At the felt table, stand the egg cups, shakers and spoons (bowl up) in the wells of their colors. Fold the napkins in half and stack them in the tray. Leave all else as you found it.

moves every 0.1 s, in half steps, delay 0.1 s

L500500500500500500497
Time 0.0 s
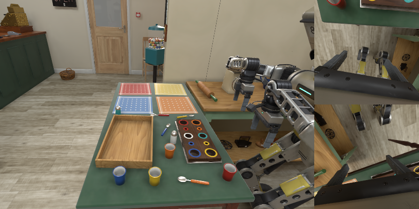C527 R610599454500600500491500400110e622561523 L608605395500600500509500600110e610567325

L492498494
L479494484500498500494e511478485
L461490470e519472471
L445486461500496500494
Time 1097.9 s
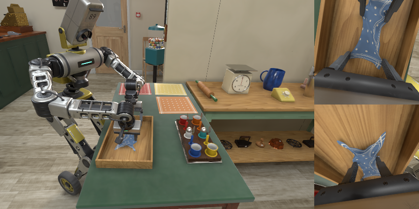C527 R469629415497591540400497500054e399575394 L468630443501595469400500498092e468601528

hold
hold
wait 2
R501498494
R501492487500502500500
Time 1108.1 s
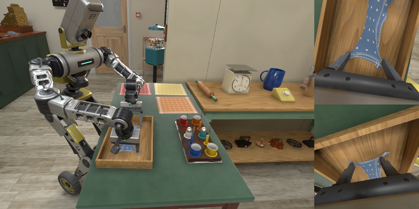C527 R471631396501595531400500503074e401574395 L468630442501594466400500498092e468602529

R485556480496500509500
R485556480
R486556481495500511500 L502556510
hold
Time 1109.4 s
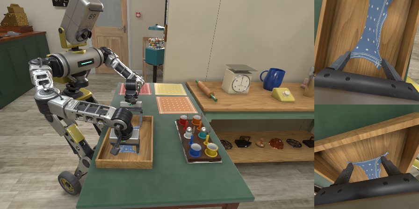C527 R470631395500595531400500500082e401574395 L468630442501594466400500498092e468602529

R485556480496500509500
hold
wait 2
R485556485
R486556487495502511497
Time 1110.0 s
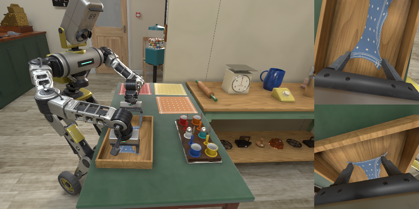C527 R470631395499595531400500499082e401574395 L468630442501594466400500498092e468602529

R486558492 L502556510
R486558498
R487558501 L503554508
R487558505
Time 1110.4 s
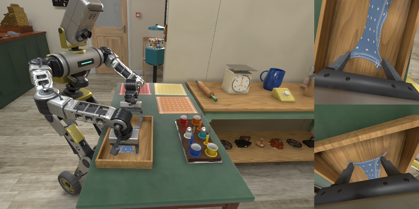C527 R470631395500596530400500500079e401573395 L467630442501594466400500498092e468602529

R488558508
hold
hold
hold
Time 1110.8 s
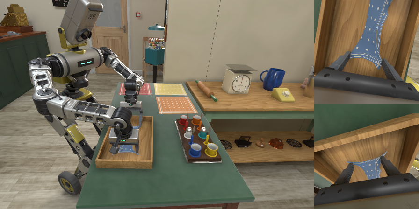C527 R470631395500596528400500501079e400573394 L467630442501594467400500498092e468601528

R489556506
R488554508502498510500 L504550506
R487554510
R488552512 L504548506
hold
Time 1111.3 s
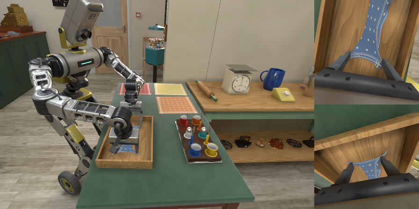C527 R470631395500596528400500500079e400573394 L467630442501595467400500498092e468601528

hold
hold
R491552507502498510497 L505546504508500501497
R491546507 L505542504
